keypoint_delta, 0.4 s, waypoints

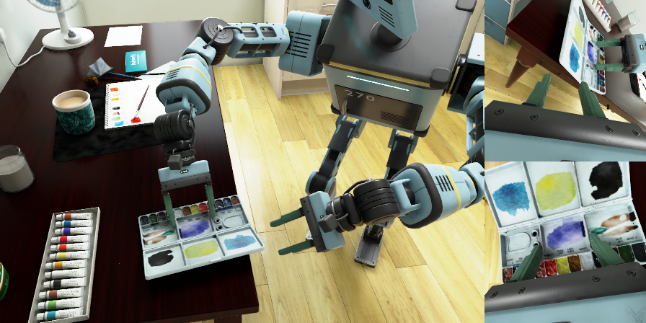R -116 684 614, 18 79 -58, -96 1 -29, 82. L 80 655 529, -82 57 7, -26 -47 84, 50. Camera 1452, 0 65 76, 100 0 0

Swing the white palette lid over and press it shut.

R500501500493501499508501504 L485499491500498502500500503
